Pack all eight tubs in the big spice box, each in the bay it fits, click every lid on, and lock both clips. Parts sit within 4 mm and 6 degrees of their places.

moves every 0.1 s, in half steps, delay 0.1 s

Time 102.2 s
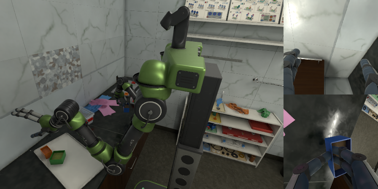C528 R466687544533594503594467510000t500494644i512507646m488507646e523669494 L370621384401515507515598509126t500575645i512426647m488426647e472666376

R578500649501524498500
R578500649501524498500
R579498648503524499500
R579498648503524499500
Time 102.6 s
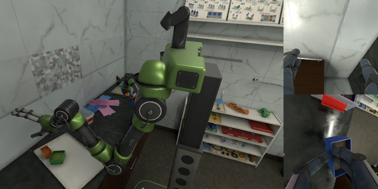C528 R479687569534594498594466496000t500494644i512507646m488507646e523666505 L370621384401515507515598509126t500575645i512426647m488426647e472666376

R579498648503524499500
R579498648503524499500
R579498648503524499500
R580500646503524499500
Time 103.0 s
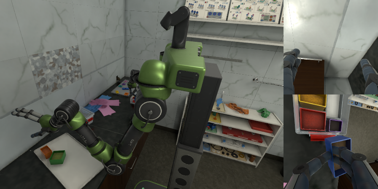C528 R492687595534594493592466482000t500494644i512507646m488507646e523660520 L370621385401514507515598509126t500575645i512426647m488426647e472666376

R577502642503524499500
R570506627503522499500t500524485
R560510608503518499500
R543514576502512501500
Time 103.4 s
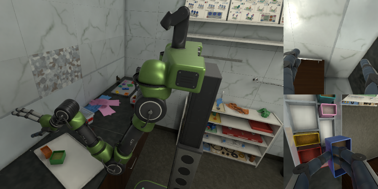C528 R504688618533594489589465470000t500494644i512507646m488507646e525650536 L370621385401514507515598509126t500575645i512426647m488426647e472666376

R527514547502508501500
R514510521
R505504507
hold
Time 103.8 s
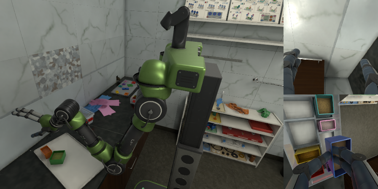C528 R508691626532594487587465465000t500494644i512507646m488507646e527643544 L370621385401514507515598509126t500575645i512426647m488426647e472666376

hold
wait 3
R500496496
hold
R501496494
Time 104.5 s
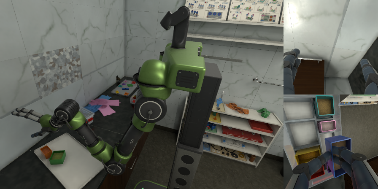C528 R508691627532594488587466465000t500494644i512507646m488507646e527643544 L370621385401515507515598509126t500575645i512426647m488426647e472666376

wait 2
R501496498
Rt500524486m500476486
R501498498
R499508497501498498500
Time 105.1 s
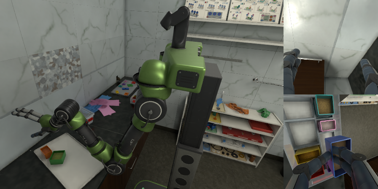C528 R508691626532594488587466465000t500494644i512507646m488507646e527643544 L370621385401514507515598509126t500575645i512426647m488426647e472666376

R499522497
R499548497501498498500
R501568498
R502572496
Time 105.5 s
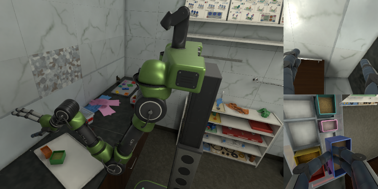C528 R508695627533594488587465466000t500494644i512507646m488507646e527644544 L370621385401515507515598509126t500575645i512426647m488426647e472666376

R502564496
R502546496
R502532496t500520489i500481490m500481489
R501516498t500508497i500492497m500492497
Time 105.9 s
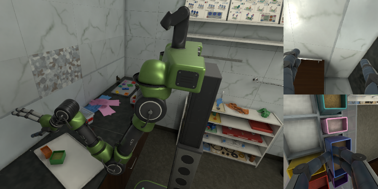C528 R508707627533594488587465466000t500494644i512507646m488507646e527644543 L370621385401515507515598509126t500575645i512426647m488426647e472666376

Rt500499500i500501500m500501500
Rt500498500i500502500m500502500
Rt500497500i500503500m500503500
Rt500496499i500504499m500503499
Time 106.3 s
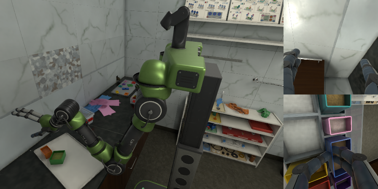C528 R508709627533594489587465466000t500492645i512509647m488509647e527644543 L370621385401514507515598509126t500575645i512426647m488426647e472666376

Rt500494500i500505500m500505500
Rt500494500m500504500
Rt500496501
hold
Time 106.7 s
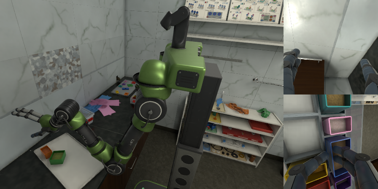C528 R508709627533594489587465466010t500486645i512513647m488513646e527644543 L370621385401515507515598509126t500575645i512426647m488426647e472666376

Rt500499501
R502498496t500499501
hold
R505496496
R506496494
R507494495
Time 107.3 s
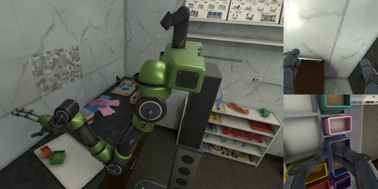C528 R509709627533594489587465466013t500484646i512514647m488514646e527644543 L370621385401515507515598509126t500575645i512426647m488426647e472666376

R505494496
R504494497t500501499
hold
R502496496
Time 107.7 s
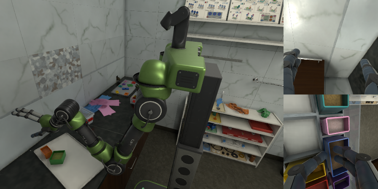C528 R509708626533594489587465466013t500484646i512514647m488514646e527644543 L370621385401514507515598509126t500575645i512426647m488426647e472666376

hold
hold
R502490496 L501496498501498498500t500499500i500501500m500501500
R501484498 L500494500t500497500i500503500m500503500
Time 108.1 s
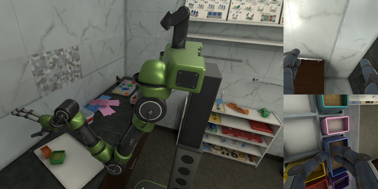C528 R509708626533594489587465466012t500485645i512514647m488514646e527645543 L370621385401515507515598509126t500575645i512426647m488426647e472666376

R501474498 L499498506500494496500t500495502i500504501m500504501
R501466498 L500506512501492494500t500497500i500503500m500503500
R502464496 L500516516504490493500t500495501i500504501m500504501
R502460496 L499522518504488493500t500486503i500511503m500511503
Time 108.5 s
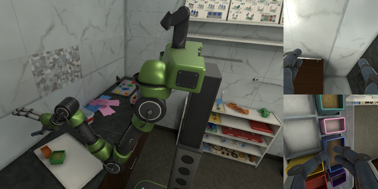C528 R509704626533594489587465466012t500485645i512514647m488514646e527645543 L370621386402517503518598510124t500571646i512430647m488430647e471665377

R502444496 L497526519507486492500t500497499i500504499m500504499
R500424496 L493526521507486492500t500499499i500502499m500502499
R496408491500498500500 L490528522509486491500t500502497i500499498m500499498
R488402480501494498500 L489528521510488490500t500499499i500502499m500502499
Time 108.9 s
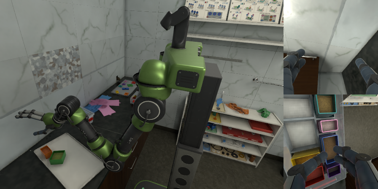C528 R509694626533594489587465466012t500485645i512514647m488514646e527645543 L369626390402522496521597515112t500565646i512436647m488436647e471665379

R472406455505486498500 L487530520511488488500t500497499i500504499m500504499
R453414427508476498500 L484530521513488489500t500495500i500508500m500508500
R438428400510470499500 L483532523514488487500i500505500m500505500
R430440389510466499500 L481530522516488488500t500492500i500505500m500505500
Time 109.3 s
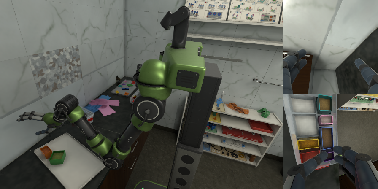C528 R504679618534594496590466473012t500485645i512514647m488514646e525647539 L366631394405529490526594523103t500561646i512441647m488441647e470664382

R435460394510468499500 L480532523517488486500t500495500i500505500m500505500
R442480409509472500500 L479532523518488484500t500492500i500505500m500505500
R460500435506480501500 L478536524518490483500t500495500i500505500m500505500
R476512460502488501500 L478536524519490481500t500495500i500505500m500505500
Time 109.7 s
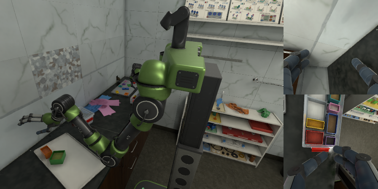C528 R493672602534594509594467488012t500485645i512514647m488514646e522655527 L362637398408538487531588535090t500554646i512447647m488447647e467663384

R490512481500494500500 L477538526521490482500t500495500i500505500m500505500
L475538525520488479500t500495500i500509500m500509500
L474540527521488477500t500495500i500505500m500505500
L475542525522488476500t500492500i500508500m500508500
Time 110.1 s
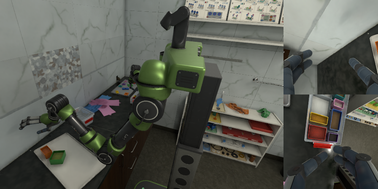C528 R490674598534594510594467491012t500485645i512514647m488514646e522658523 L358645403414550486538579547077t500548646i512454647m488454647e462660385

L475544525522488473500t500495500
L476546523522490473500t500492500i500505500m500505500
L478546524521490470500t500495500i500505500m500505500
L478546524519490469500t500492500i500505500m500505500
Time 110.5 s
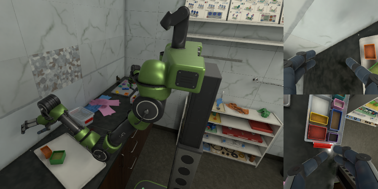C528 R490674598534594510594467492012t500485645i512514647m488514646e522658523 L353653408424564487546566559064t500541646i512460647m488460647e456656387

L479546523518490467500t500495500i500505500m500505500
L480546523516490466500t500495500i500508500m500508500
L481544522516492466500t500495500i500505500m500505500
L484542521514492466500t500495500i500508500m500508500
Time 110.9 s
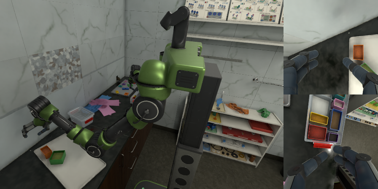C528 R490674598534594510594467492012t500485645i512514647m488514646e522658523 L350662413440579490553549569051t500534646i512466647m488466647e449651388

L487540520514494466500t500495500i500505500m500505500
L489538519512494466500t500495500i500509500m500509500
L490534518513496464500t500495500i500505500m500505500
L493530517513496464500t500491500i500508500m500508500
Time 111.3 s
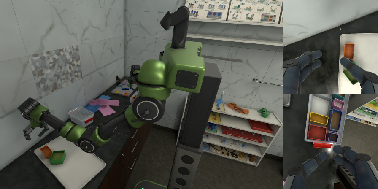C528 R490674598534594510594467492012t500485645i512514647m488514646e522658523 L347669417458590495559532574038t500529646i512474647m488474647e441644388

L493526517514496466500t500495500i500505500m500505500
L496524516513496468500t500495500i500505500m500505500
L495524513513496475500t500495500i500505500m500505500
L496530511513496484500t500495500i500505500m500505500
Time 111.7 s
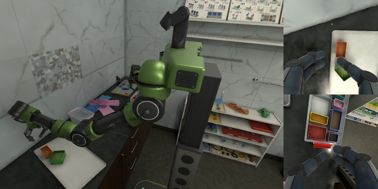C528 R490674598534594510594467492012t500485645i512514647m488514646e522658523 L346674420477597501562514577025t500522646i512480647m488480647e433634389

L496552507509496491500t500495498i500504499m500504499
L499572502t500488495i500510497m500510497
L501570498t500496499i500503499m500503499
L502552496t500493498i500506498m500506498
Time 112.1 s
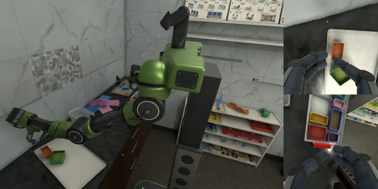C528 R490674598534594510594467492012t500485645i512514647m488514646e522658523 L346684422483598505561506579009t500513643i512487645m488487645e430630388

L504528497t500505503i500496502m500496502
hold
L503502499
hold
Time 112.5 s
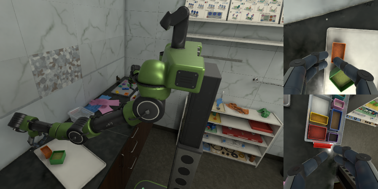C528 R490674598534594510594467492012t500485645i512514647m488514646e522658523 L346689422482598505561507579012t500515645i512486646m488486646e430630388

hold
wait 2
L502498496
L502498492
hold
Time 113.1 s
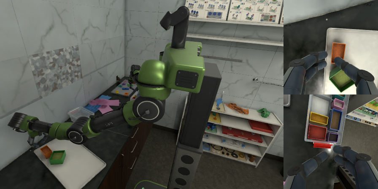C528 R490674598534594510594467492012t500485645i512514647m488514646e522658523 L345689422482598505561507579015t500516645i512485647m488485647e430630388

hold
hold
hold
R502506496e497508501 L504506497e497504501
R502520496e497522501 L504522497e497518501
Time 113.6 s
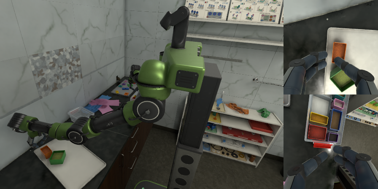C528 R490674598534594510594467492012t500485645i512514647m488514646e522658523 L345689421482598505561507579015t500516645i512485647m488485647e430630388

R502540496e498540499 L504540497e497534501
R501552498e498550499 L501552498e496542503
R501556498e498554499 L501556498e496548503
R501548498e496552503 L501548498e497548501
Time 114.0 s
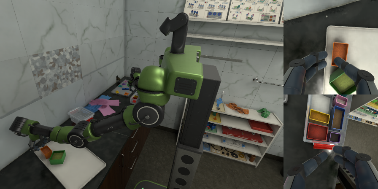C528 R490681598534594510594467492012t500485645i512514647m488514646e522663523 L346697421482598505561507579015t500516645i512485647m488485647e430635388

R501530498e496536503 L503530499e497534501
hold
hold
hold
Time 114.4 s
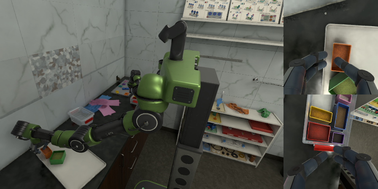C528 R490687598534594510594467492012t500485645i512514647m488514646e522671523 L345702421482598505561507579015t500516645i512485647m488485647e430643388

L505512498500498500500
L506522501
L506532501500498500500
L504532500
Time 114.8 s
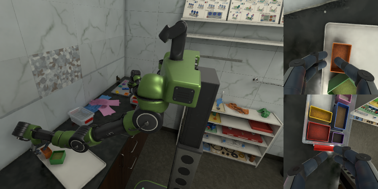C528 R490687598534594510594467492012t500485645i512514647m488514646e522671523 L346704422482598505560507580015t500516645i512485647m488485647e430643388

L504522497
hold
hold
Lt500496500i500505500m500505500
Lt500495500
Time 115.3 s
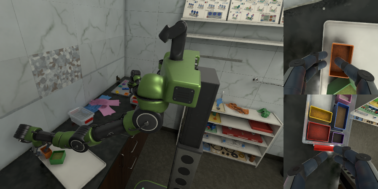C528 R490687598534594510594467492012t500485645i512514647m488514646e522671523 L346708422482598505560507580015t500516645i512485647m488485647e430643388

Lt500495500i500506500m500506500
Lt500495500i500506500m500506500
Lt500495500i500506500m500506500
Lt500495500i500506500m500506500
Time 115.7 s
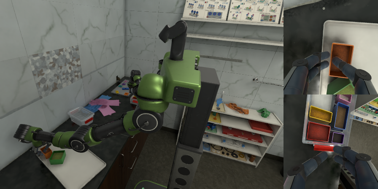C528 R490687598534594510594467492012t500485645i512514647m488514646e522671523 L346708422482598505560507580004t500511645i512490647m488490647e430643388

Lt500499500i500502499m500502499
Lt500489494i500509495m500509495
Lt500479487i500517490m500517490
Lt500473482i500523487m500523487
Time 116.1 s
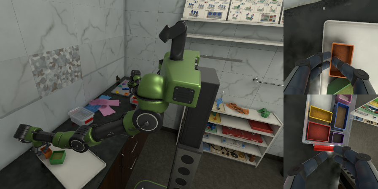C528 R490687598534594510594467492012t500485645i512514647m488514646e522671523 L346708422482598505560507580000t500508645i512493647m488493647e430643388

L503498499i500522488m500522488
Lt500475484
hold
hold
L501486498
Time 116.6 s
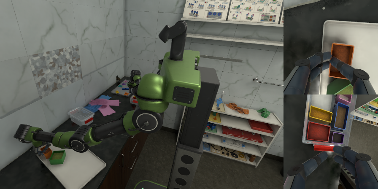C528 R490687598534594510594467492012t500485645i512514647m488514646e522671523 L346708422482598505560507580000t500506644i512494646m488494646e430643388

L501470498
L501444498
L503422499
L508410507500494500500
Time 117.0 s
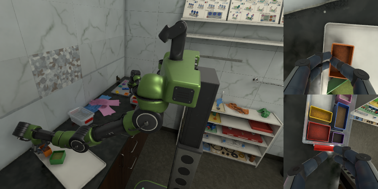C528 R490687598534594510594467492012t500485645i512514647m488514646e522671523 L346704422482598505560507580000t500506644i512494646m488494646e430643388

L514412521500486500500
L524424552500470500500
L535434583499456502500
L544446611499442502500
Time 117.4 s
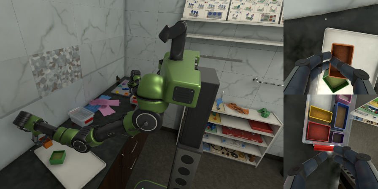C528 R490687598534594510594467492012t500485645i512514647m488514646e522671523 L347690425482598503553507584000t500506644i512494646m488494646e432645390

L551452628499432502500
L555458637499426502500
L558462641499422502500
L558468641500422500500
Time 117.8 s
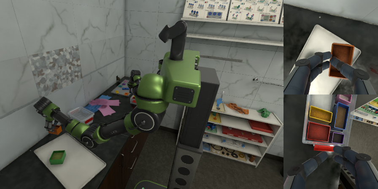C528 R490687598534594510594467492012t500485645i512514647m488514646e522671523 L356680449481598493513509599000t500506644i512494646m488494646e439650401

L555476637500424500500
L549486623500434500500
L542496603499444502500
L530506571499460502500
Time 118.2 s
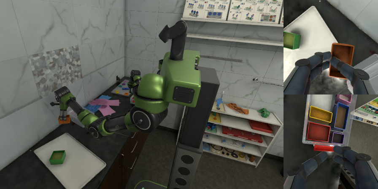C528 R490687598534594510594467492012t500485645i512514647m488514646e522671523 L365677472486598485470510595000t500506644i512494646m488494646e445648415

L520510543501474503500
L510510519
hold
hold
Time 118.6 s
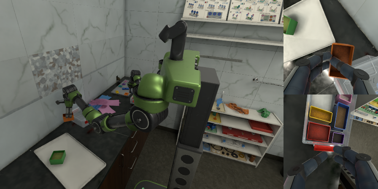C528 R490687598534594510594467492012t500485645i512514647m488514646e522671523 L368679480488598483456510589000t500506644i512494646m488494646e448646421

hold
hold
B500498496
B500490485
B499479469
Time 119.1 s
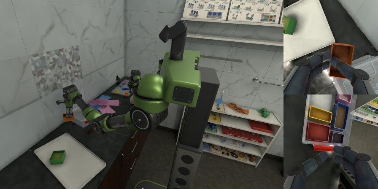C528 R491687599534594510594467491012t500485645i512514647m488514646e522671523 L368679481488598483456510589000t500506644i512494646m488494646e448646422

B498469454
B497461442
L510496507 B496456434
B495454431
